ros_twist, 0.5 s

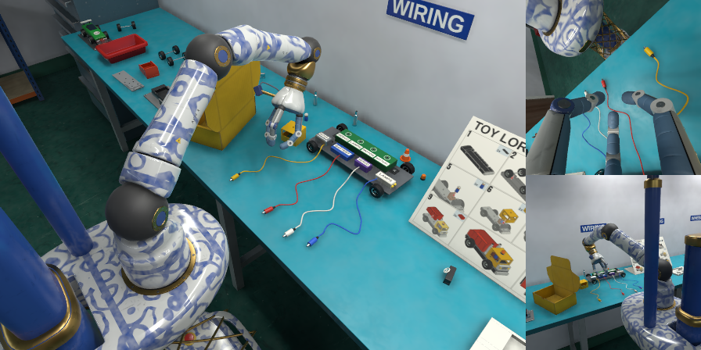R 480 112 142, -61 -19 -77, 70 32 -64, 29, tips 0 -23 147, 20 11 146, -19 11 147. Base. Camera -21 -530 790, 42 59 -69, 79 -61 -5

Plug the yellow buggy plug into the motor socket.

twist: {linear: {x: -0.068, y: 0.143, z: -0.125}, angular: {x: -0.15, y: 0.26, z: -0.39}}
gripper: {position: 0.029}
thumb: {thumb_x: 0.000, thumb_y: 0.000, thumb_z: 0.000}
index: {index_x: 0.000, index_y: 0.000, index_z: 0.000}
middle: {middle_x: 0.000, middle_y: 0.000, middle_z: 0.000}
cmd_vel: {linear: {x: 0.000, y: 0.000}, angular: {z: 0.000}}
